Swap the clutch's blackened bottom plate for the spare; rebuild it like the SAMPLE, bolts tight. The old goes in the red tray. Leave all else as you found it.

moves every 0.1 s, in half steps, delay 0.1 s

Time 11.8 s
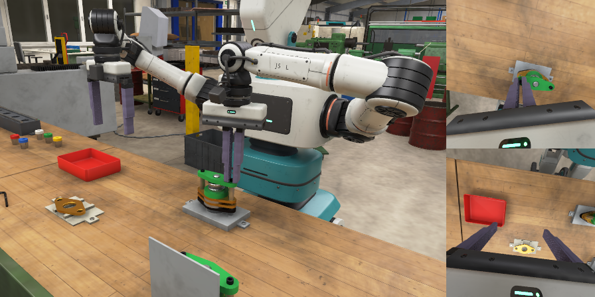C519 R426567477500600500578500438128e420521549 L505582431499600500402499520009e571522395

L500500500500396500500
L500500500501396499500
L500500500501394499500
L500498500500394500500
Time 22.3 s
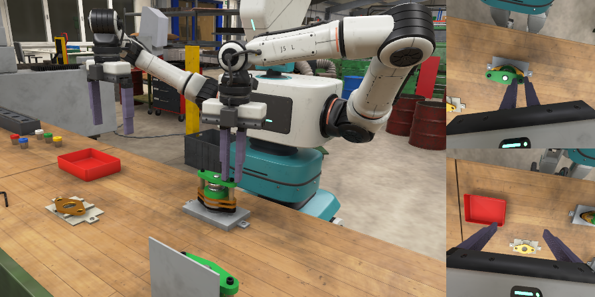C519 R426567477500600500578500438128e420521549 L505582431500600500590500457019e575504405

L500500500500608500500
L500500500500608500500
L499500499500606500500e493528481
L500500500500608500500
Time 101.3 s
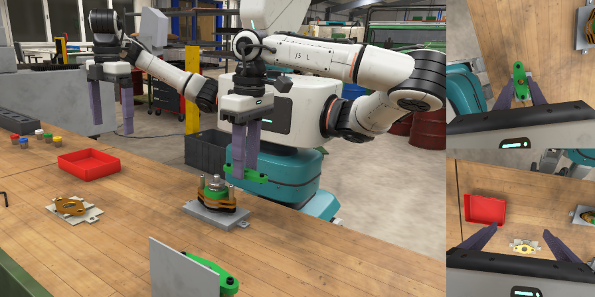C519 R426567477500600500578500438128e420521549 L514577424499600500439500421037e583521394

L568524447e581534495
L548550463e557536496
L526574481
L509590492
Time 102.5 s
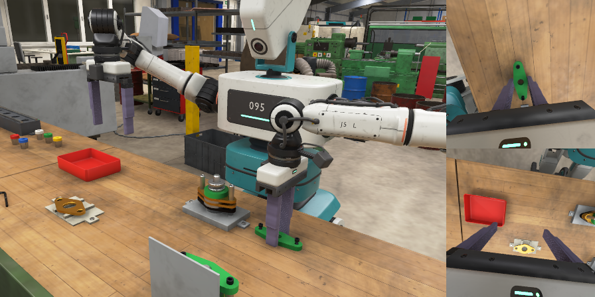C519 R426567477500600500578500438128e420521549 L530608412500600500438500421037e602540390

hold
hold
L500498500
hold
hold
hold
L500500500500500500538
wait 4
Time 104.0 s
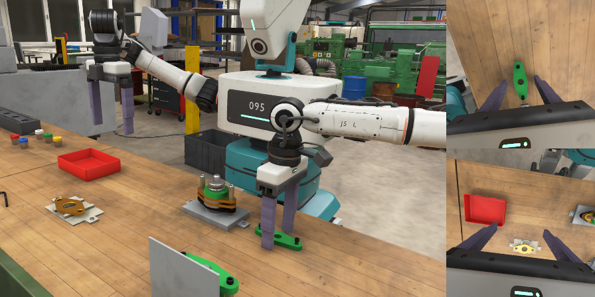C519 R426567477500600500578500438128e420521549 L530607412500600500439500421075e602540390

L480454516
L462458530
L438476548
L423492559e401472500
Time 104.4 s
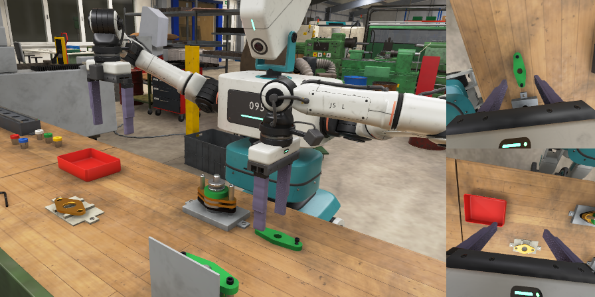C519 R426567477500600500578500438128e420521548 L524598417500600500439500421075e596535390

L426500559e406474506
L435502551
L441502545
L444502545
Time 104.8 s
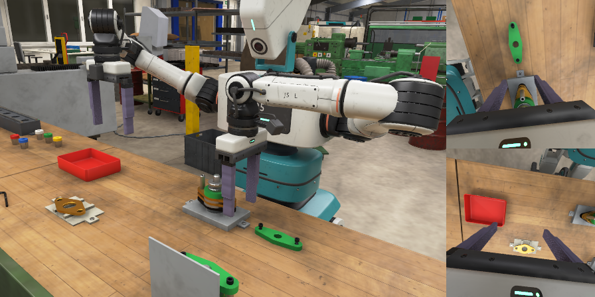C519 R426567477500600500578500438128e420520548 L509597429501600500439500421075e575530391

L445502544
L451504538
L468508525
L486510511
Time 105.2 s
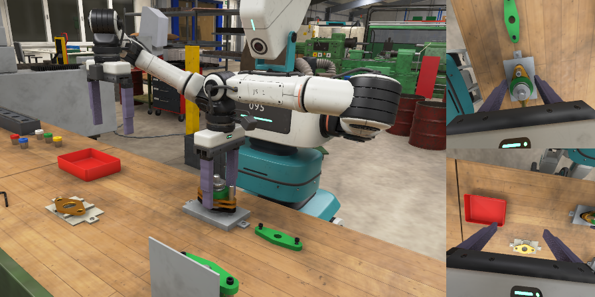C519 R426567477500600500578500438128e420520548 L498598438501600500439500421075e560529395

hold
L499502501
hold
hold
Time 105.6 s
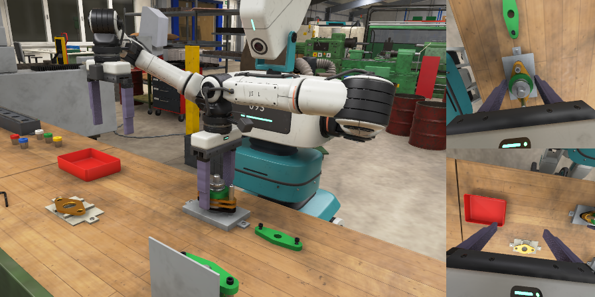C519 R426567477500600500578500438128e420521548 L497599439500600500439500421075e558530395

L501500499
hold
hold
L500502497500500500460
L500502497500500500460
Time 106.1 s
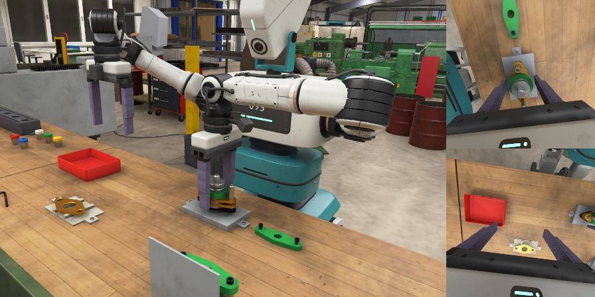C519 R426567477500600500578500438128e420521549 L497599438500600500439500421075e558530395

L500500497500500500460e503496500
L500500500e501494501
Le501496501
L500500500500500500490
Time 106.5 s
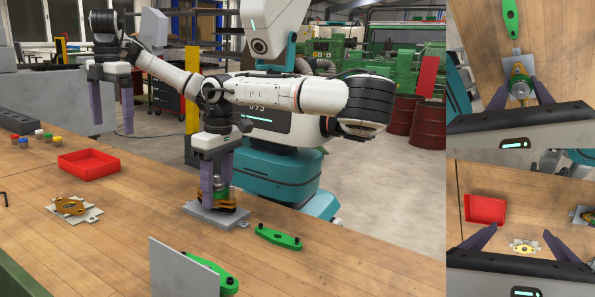C519 R426567477500600500578500438128e420521549 L497600438500600500439500421058e559530395

L500500500500500500490
L500500500500500500490
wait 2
L500484500
L500468500
L497450500
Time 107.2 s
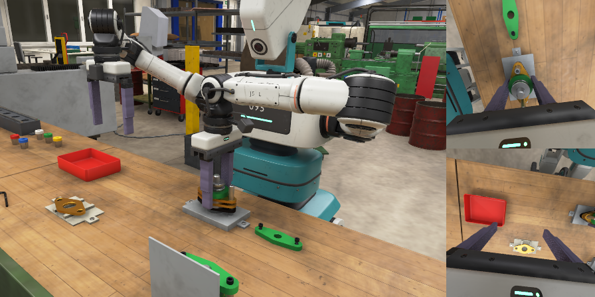C519 R426567477500600500578500438128e420521548 L497599438500600500439500421058e559529395

L499440501
L500440500
R503500500 L500446500
R516502493 L500448500
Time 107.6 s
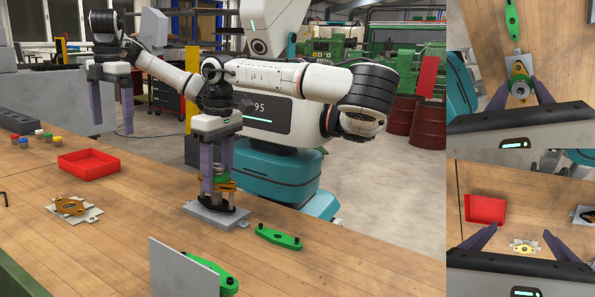C519 R426567477500600500578500438128e420521548 L497588438500600500439500421058e560525397

R532504484 L501448499e505474509
R552504473 L504454493e513478505
R569506462 L513464482e521488499
R582508455 L529480461e541502486
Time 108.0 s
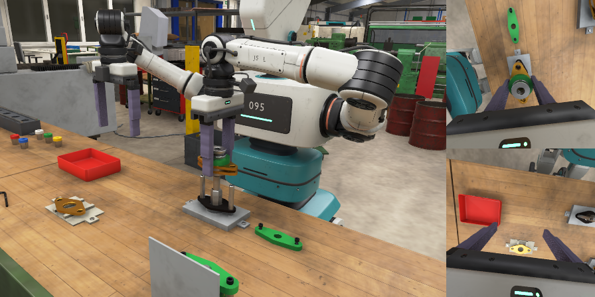C519 R432567473500600500578500438128e421518545 L497578437500600500439500421058e561520398

R586510454 L543490440e561510478
R588508453 L550494431e569516476
R588508453 L551496429e570518481
R586508454499498499500 L550496431e568518485
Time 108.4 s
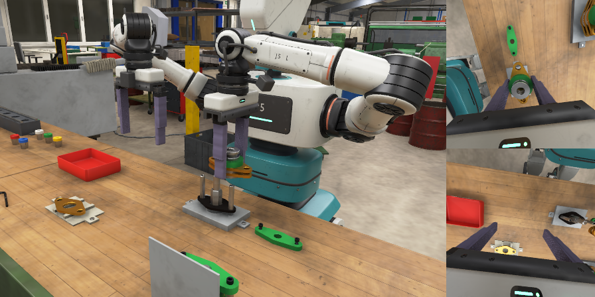C519 R451569463500600501578501438128e424512533 L505576426500600500439500421058e572523394

R586510454 L550496431e565520488
R585508453 L551494429e565520490
R586508451 L551494429e562516496
R588508453 L550494431e559518499
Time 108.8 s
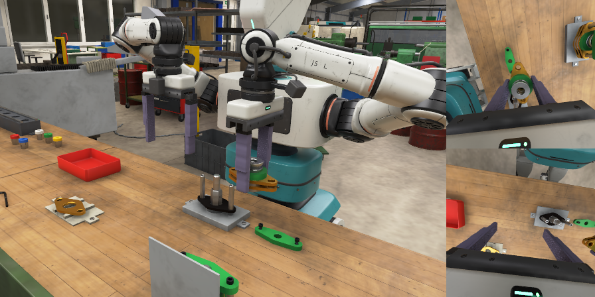C519 R469571453500600501579501438128e431506518 L517576410500600500439500421058e587527391

R586508454 L550494431e555520500
R580508457 L550496431e551520501
R573508461 L548496435e545514504
R555506470 L537494449e532508505
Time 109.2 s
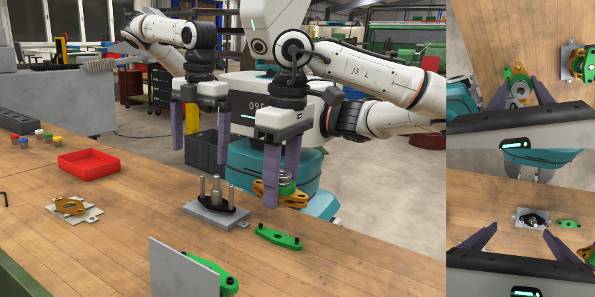C519 R488573443500600501579501438128e443503502 L528576395500600500439500421058e599532391

R534504481 L525494465e520506503
R517502492 L510494485e510502502
hold
hold
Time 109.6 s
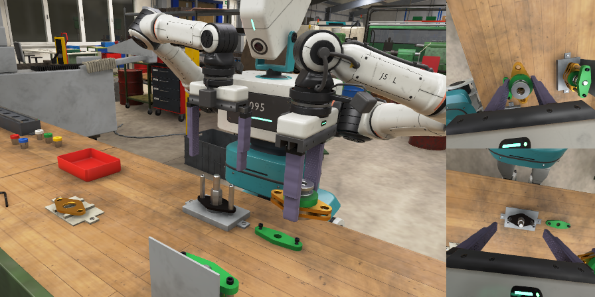C519 R497574438500600500579500438128e449503496 L534577386500600500439500421058e605534392

hold
hold
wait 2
L500492500
hold
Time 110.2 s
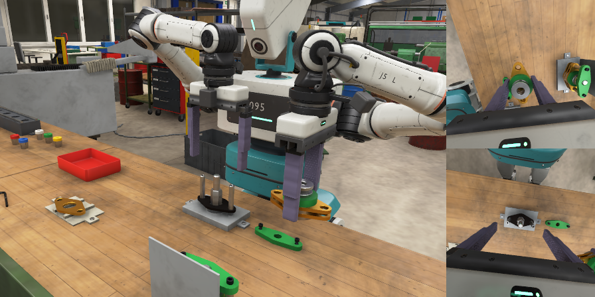C519 R497574438500600500579500438128e449503496 L534577386500600500439500421058e605534392

hold
L499494501
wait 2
R500514500
R500532500
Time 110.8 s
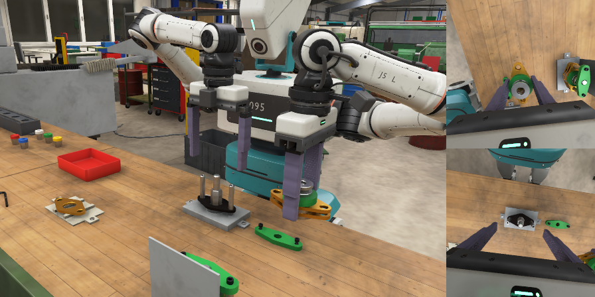C519 R497574438500600500579500438128e449503496 L533576386500600500439500421058e604533392

R499554501
R499566501
R499572501e496518484
R500570500
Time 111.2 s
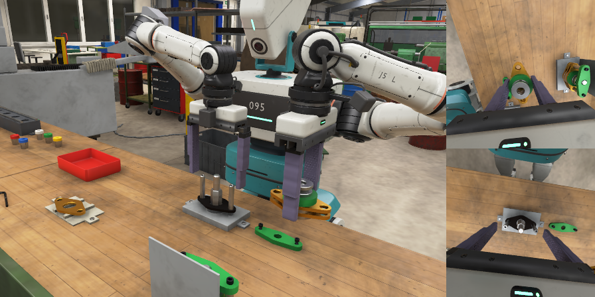C519 R497587438500600500579500438128e447507494 L533576386500600500439500421058e604533392

R501560501
R501548501
R500534500
R500524500
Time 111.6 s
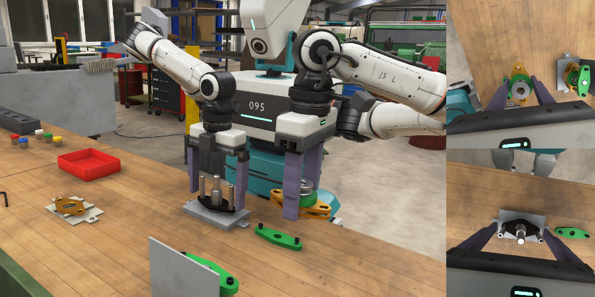C519 R497599438500600500579500438128e446511490 L533576386500600500439500421058e604533392

R499514501
hold
R500500500499500501500
R500498500499500501460
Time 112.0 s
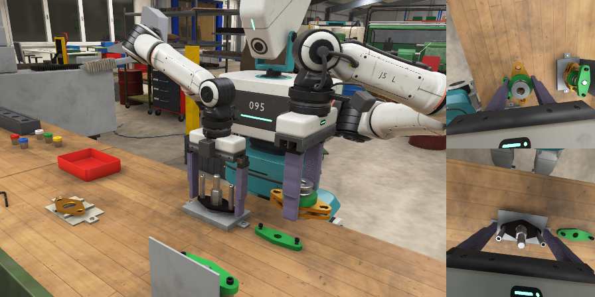C519 R496602438500600500579500438128e446512489 L533576386500600500439500421058e604533392

R501498501500500500460
R501500501500500500460
R500500500500500500460
R499500501500500500490
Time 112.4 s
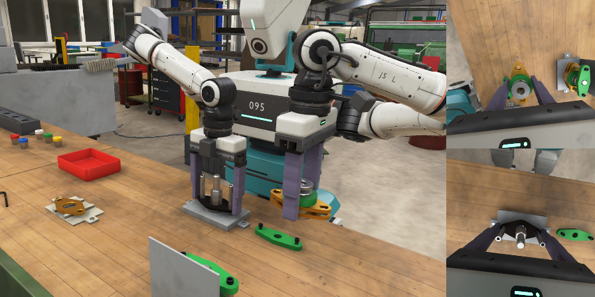C519 R497601438500600500579500439111e446512489 L534576386500600500439500421058e604533392

R499500501500500500490
R500500500500500500490
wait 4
R499482501
R500464500
R500450500
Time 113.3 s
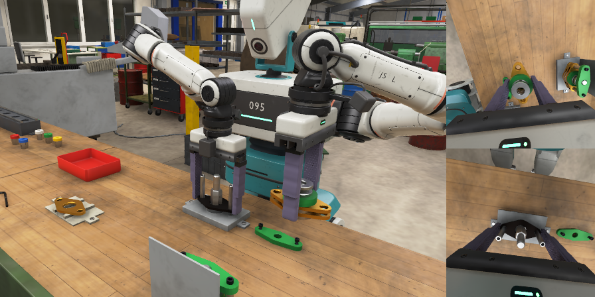C519 R497600438500600500579500439111e446512490 L533576386500600500439500421058e604533392

R500444503e507478516
R500442503e508476517
R501442501e508480514
R500442500e507482513
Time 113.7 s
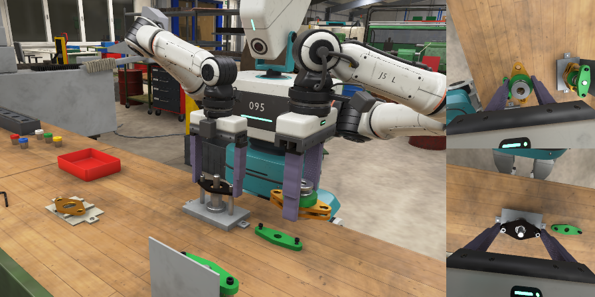C519 R497589438500600500579500439111e447507493 L534576386500600500439500421058e604533392

R497444503e504484516
R484458512e492488521
R465474525e476494533
R441486539e456500550
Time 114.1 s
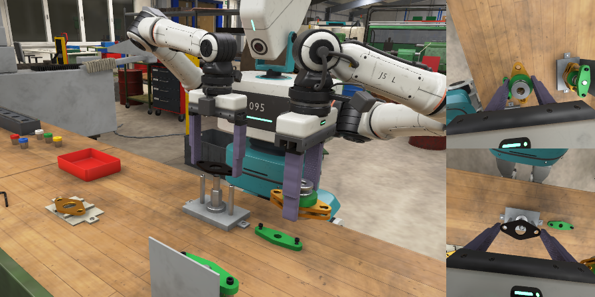C519 R495578439500600500579500439111e447504497 L534576386500600500439500421058e604534392

R422494552e443508565
R415498559e441512575
R414500560e447518578
R414502557e451522577
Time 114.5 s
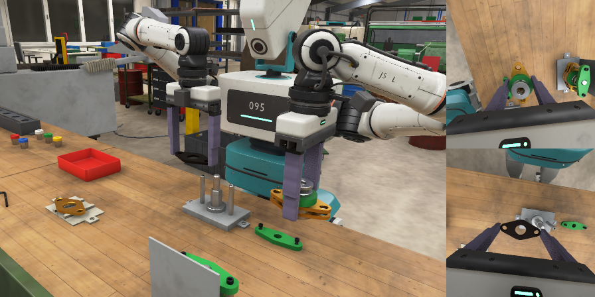C519 R480576449500600499579499439111e435505511 L533576386500600500439500421058e604533392

R414506557e456526578
R412508559e461530578
R415510559e465536580
R414514557e471540577
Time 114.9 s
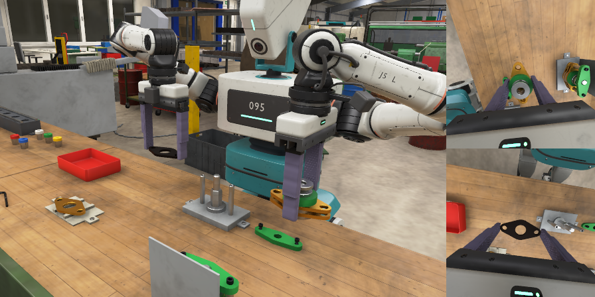C519 R461578462500600499579499439111e425511528 L533576386500600500439500421058e604533392

R414516557e475542576
R416516557501502501500e481544573
R416518557e487546570
R414518557e493546568
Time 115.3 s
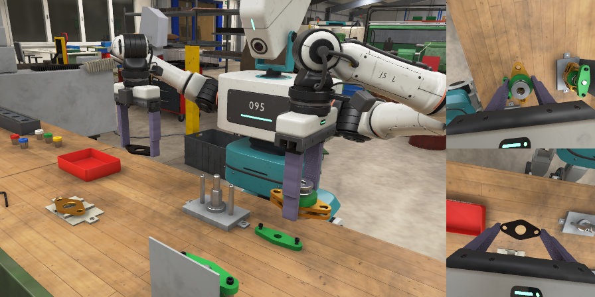C519 R442581474500600499579499438111e419521546 L533576386500600500439500421058e604533392

R414516557e497546566
R414516557e501544559
R414516557e504542554
R414516557
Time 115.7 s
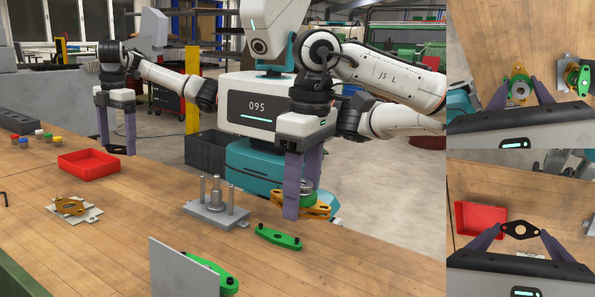C519 R423585486500600500579500438111e418532561 L533576386500600500439500421058e604534392

R415516556
R418514553501502501500
R424512548
R442510535
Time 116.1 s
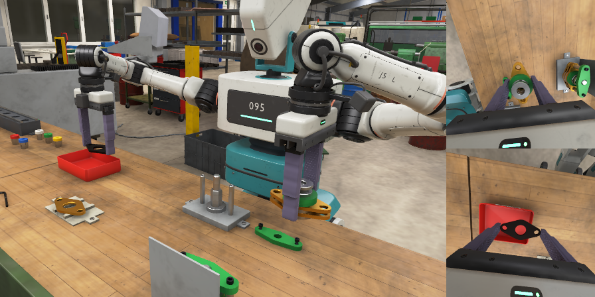C519 R405589499500600500578500438111e420540570 L533576386500600500439500421058e604534392

R463506524
R481500512
R494498503
hold
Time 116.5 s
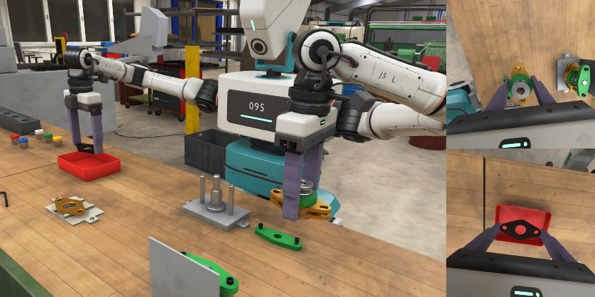C519 R396591505500600500578500437111e421543573 L533576386500600500439500421058e604534392

hold
hold
R500512500
R500528497
R501542499497500500500
